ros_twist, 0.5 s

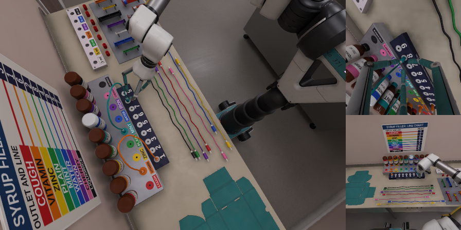R 613 -332 103, 49 -1 -87, -43 87 -25, 31, tips 0 -22 200, 19 11 200, -19 11 200. Base. Camera 624 -16 784, -18 -20 -96, -88 48 7

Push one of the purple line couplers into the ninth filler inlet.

twist: {linear: {x: -0.157, y: -0.041, z: 0.053}, angular: {x: -0.69, y: 0.28, z: 0.58}}
gripper: {position: 0.032}
thumb: {thumb_x: 0.000, thumb_y: 0.000, thumb_z: 0.000}
index: {index_x: 0.000, index_y: 0.000, index_z: 0.000}
middle: {middle_x: 0.000, middle_y: 0.000, middle_z: 0.000}
cmd_vel: {linear: {x: 0.000, y: 0.000}, angular: {z: 0.000}}
